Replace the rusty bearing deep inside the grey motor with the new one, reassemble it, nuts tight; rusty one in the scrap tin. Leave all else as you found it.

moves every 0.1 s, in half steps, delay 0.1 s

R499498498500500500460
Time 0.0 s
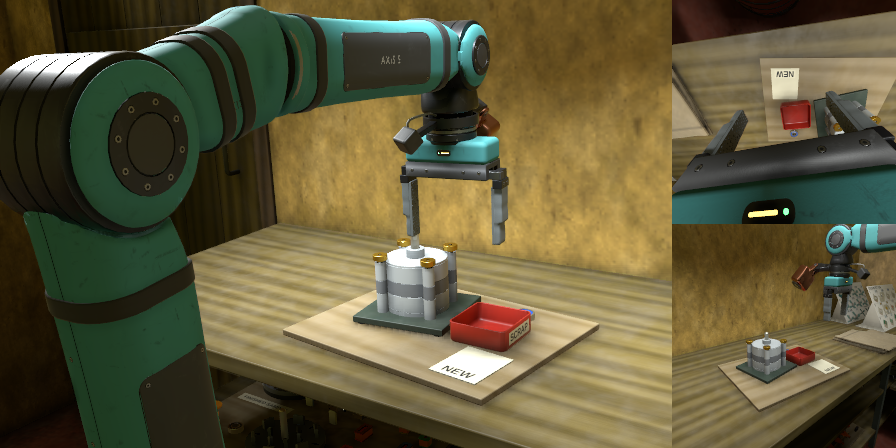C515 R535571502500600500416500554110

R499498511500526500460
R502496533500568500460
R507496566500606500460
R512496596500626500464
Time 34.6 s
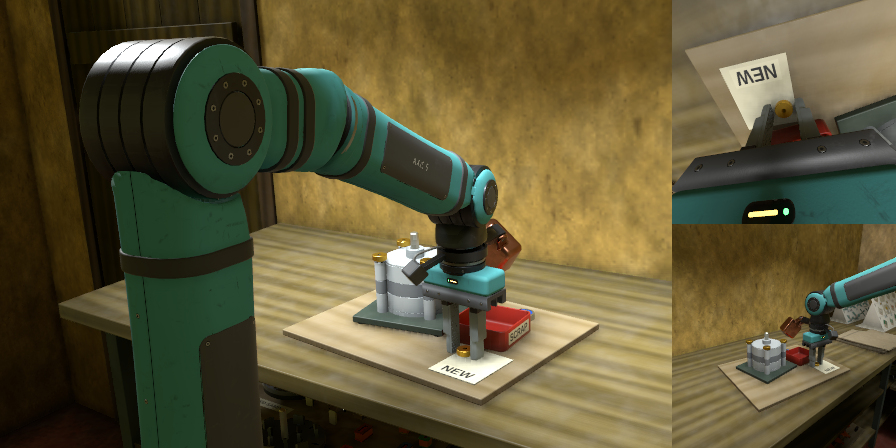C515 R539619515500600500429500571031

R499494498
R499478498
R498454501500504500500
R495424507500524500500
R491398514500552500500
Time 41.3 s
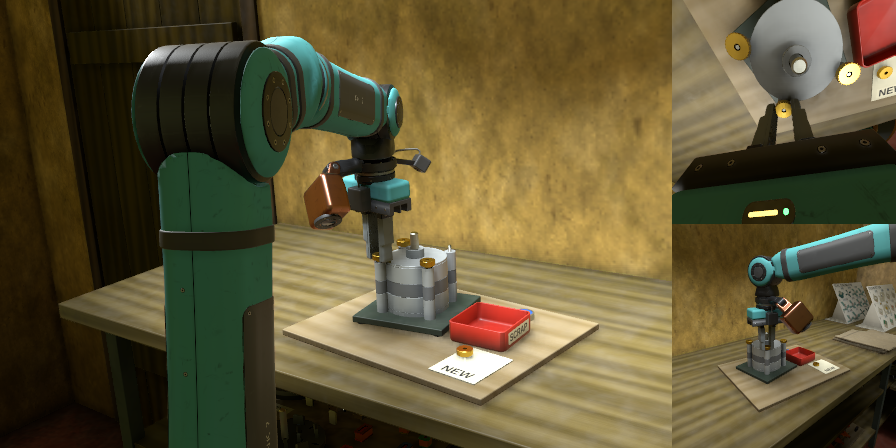C515 R512594556500600500577500436020

R499492498500440500500
hold
hold
hold
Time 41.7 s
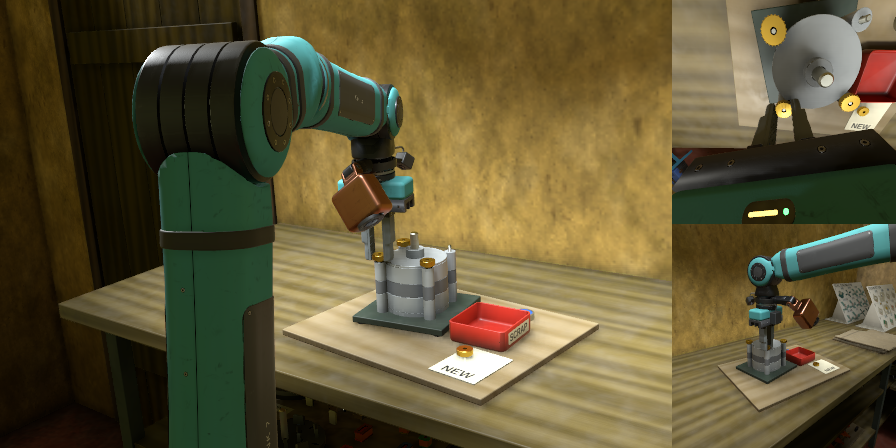C515 R512594556500600500591500458020

hold
R499494498500516500510
R499496498500536500509
R500498497500576500500
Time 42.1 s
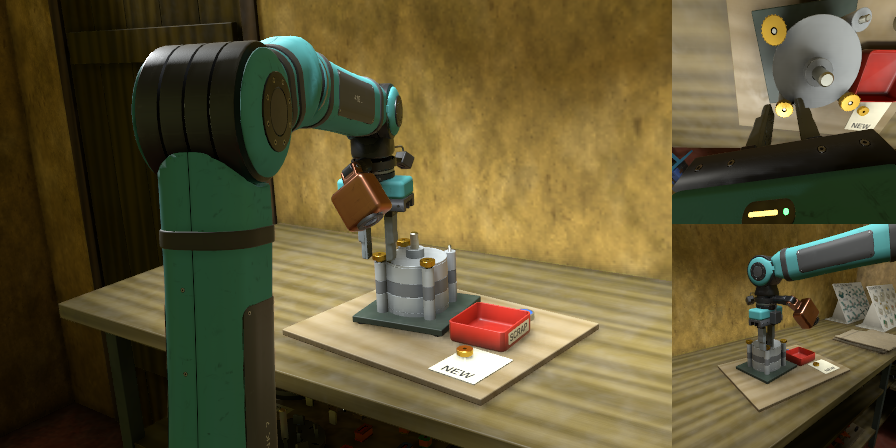C515 R512593556500600500588500452029

R500502497500610500500
R500500497500636500500
R500498497500646500500
R502498499500650500500
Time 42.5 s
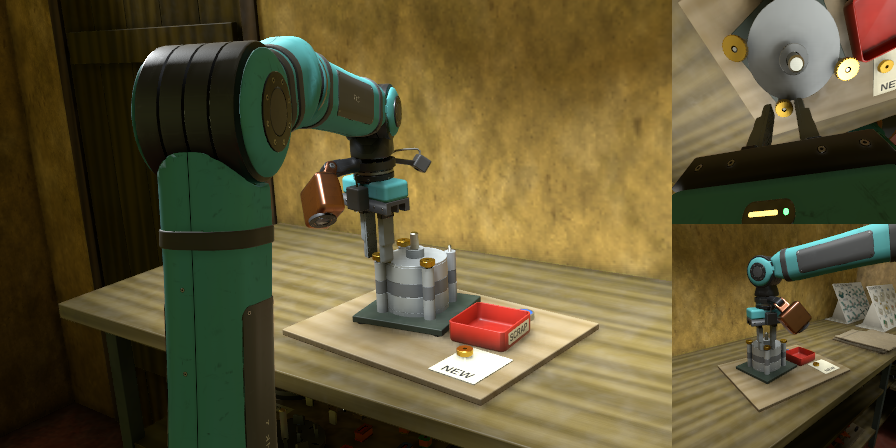C515 R512594556500600500540500408029

R502498499501650502500
R500498497501652502500
R500498497501652502500
R500498497500652500500
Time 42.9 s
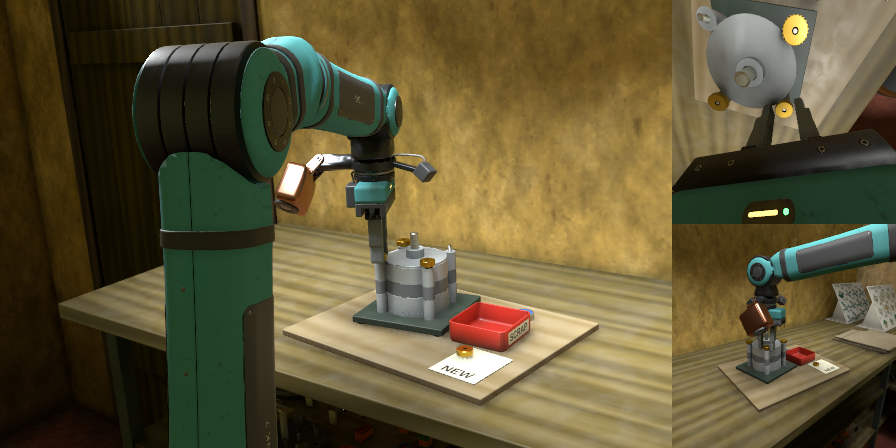C515 R512594556500600500469500405029

R500498497502652499500
R499496498502650499500
R499496498502650499500
R500496497500650500500
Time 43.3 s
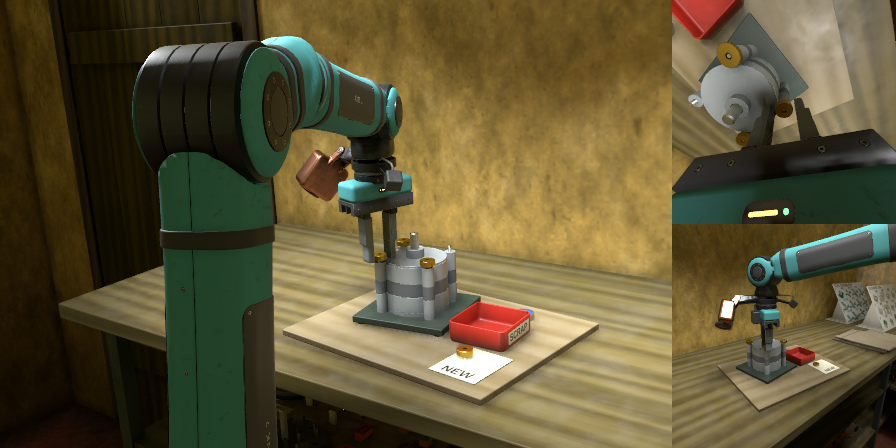C515 R512594556500600500409500459029

R500498497500652500500
R500498497500652500500
R500498497502652499500
R500498497502652499500
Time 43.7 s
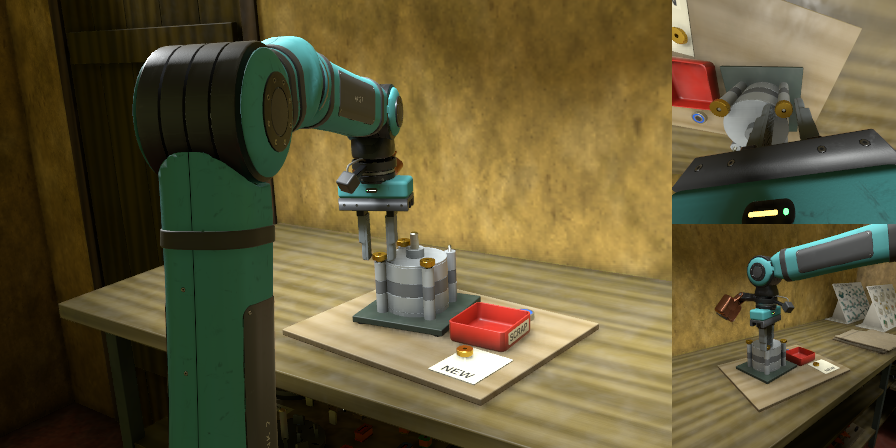C515 R512594556500600500409500541029

R500498497502652499500
R499498498500652500500
R499498498500650500500
R499498498500650500500
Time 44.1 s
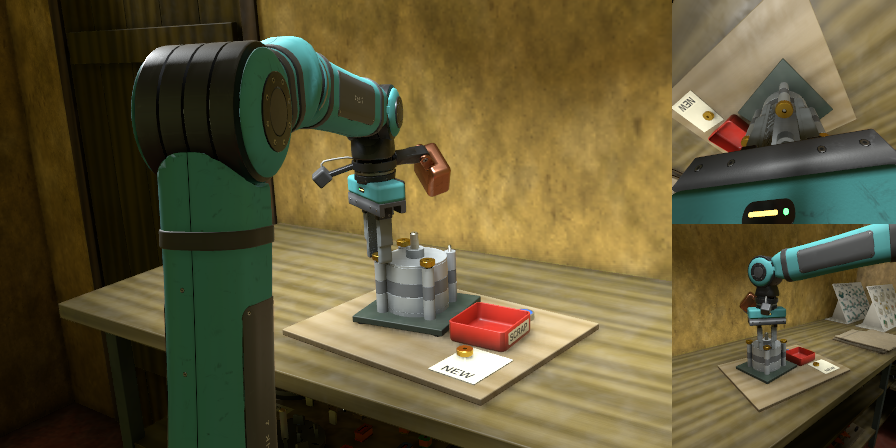C515 R512594556500600500479499598029

R500496497500650500500
R500496497500652500500
R502496499498652501500
R500498500498652501500
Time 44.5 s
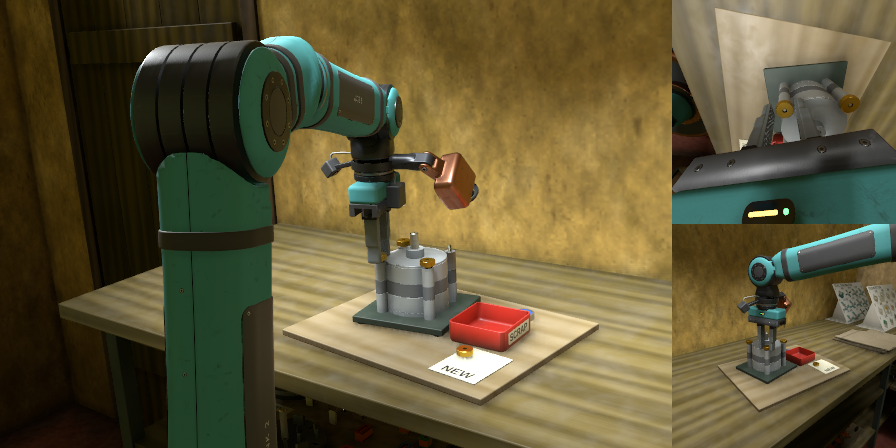C515 R512594556500600501550499587029

R500498500498652501500
R500498497500652500500
R500498497500644500500
R500498497500604500500
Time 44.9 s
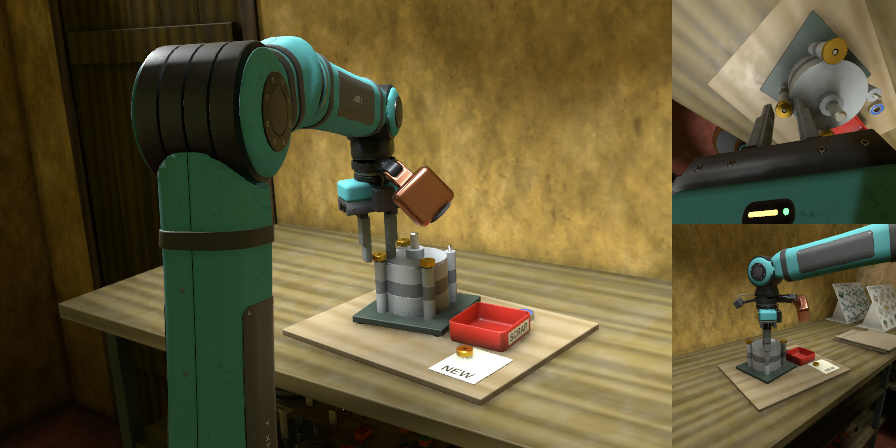C515 R512594556500600501598500521029

R500498497498560501500
hold
hold
hold
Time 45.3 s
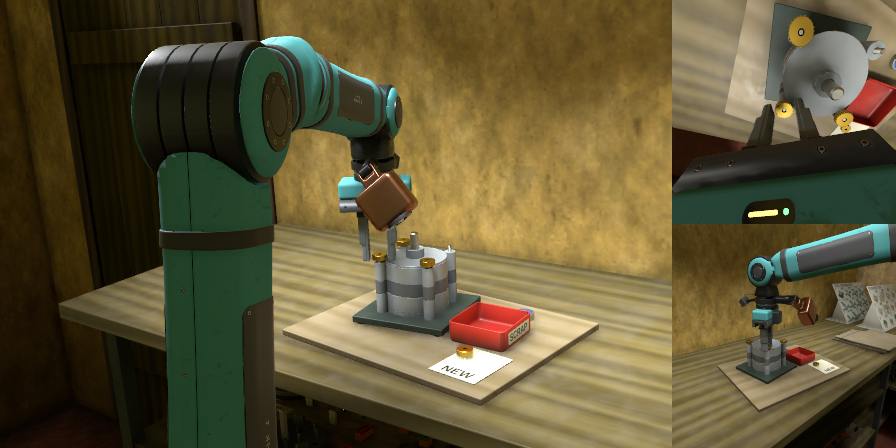C515 R512594556500600500599500485029

hold
R499496498500484500471
R499496498500464500500
R499496498500426500500
R499496498500390500500
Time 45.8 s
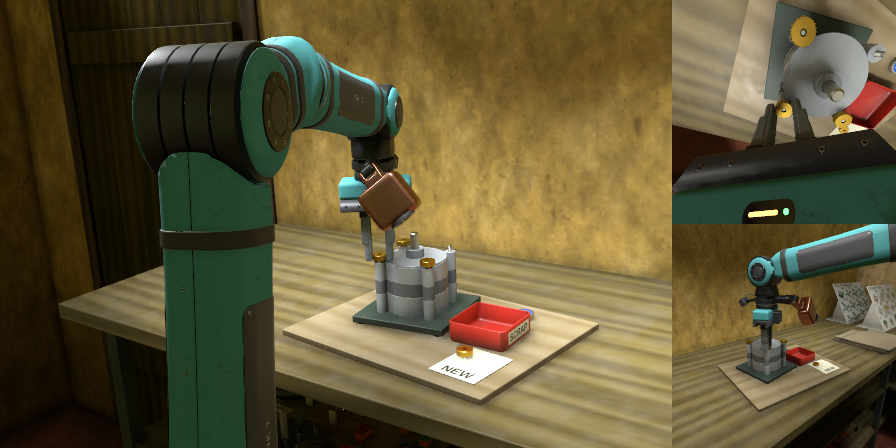C515 R512594556500600500600500495022

R499496498500364500500
R499496498500352500500
R499496498500350500500
R499496498500348500500
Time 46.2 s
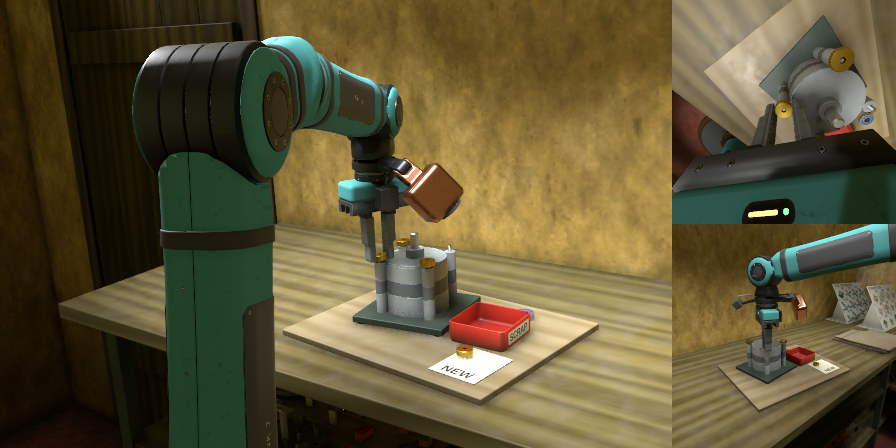C515 R512594556500600500578500562022

R499496498500348500500
R499496498501346502500
R499496498501346502500
R499494498500348500500
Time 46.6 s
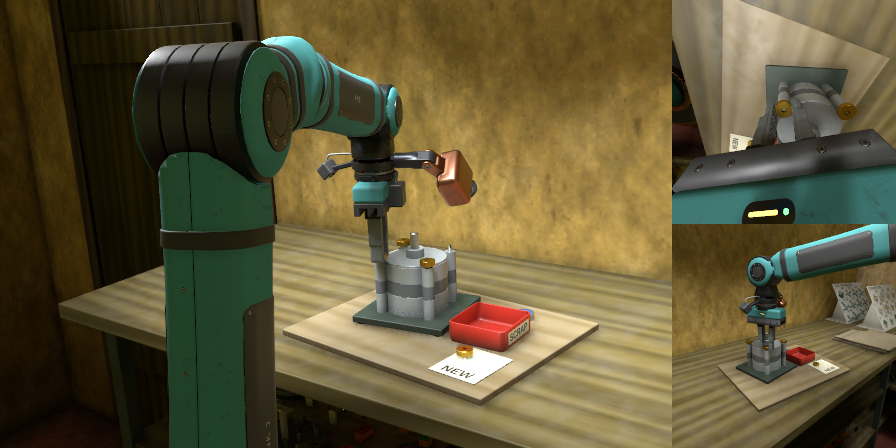C515 R513594556500600500506500600022

R499494498500348500500
R497494497500348500500
R497494497500348500500
R497494497500348500500
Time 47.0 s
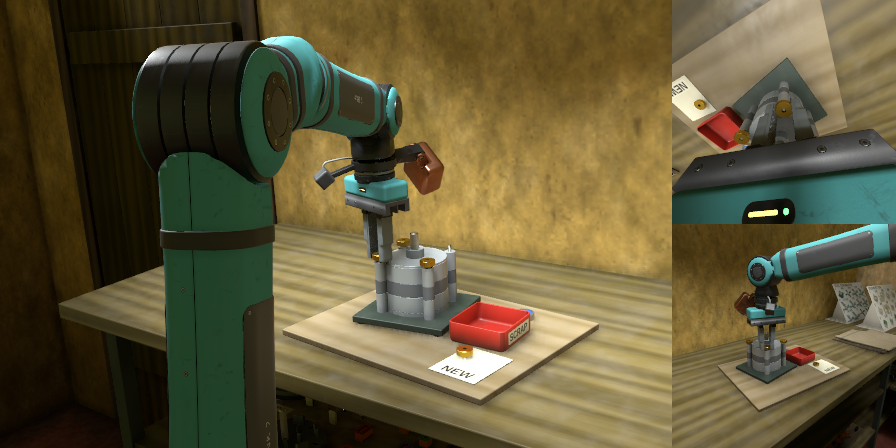C515 R513594557500600500430500571022

R497494497500350500500
R497494497500350500500
R499494496500350500500
R500494497500348500500
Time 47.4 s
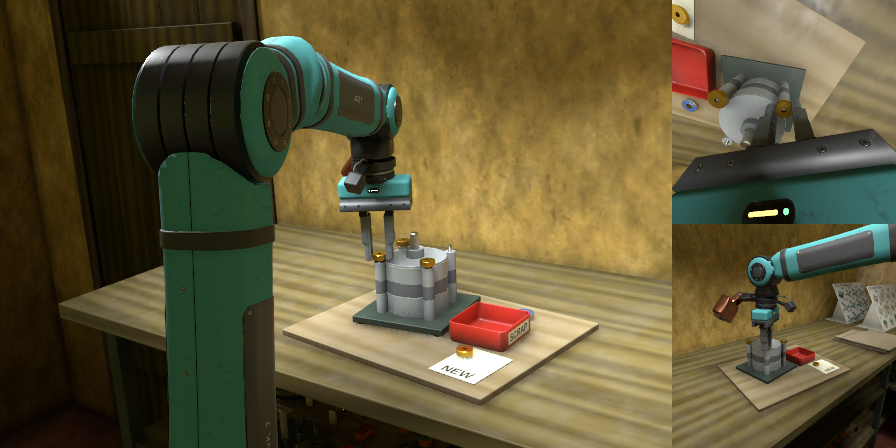C515 R512594557500600500400500496022

R500492497500348500500
R500492497500348500500
R500492497500348500500
R500492497500348500500
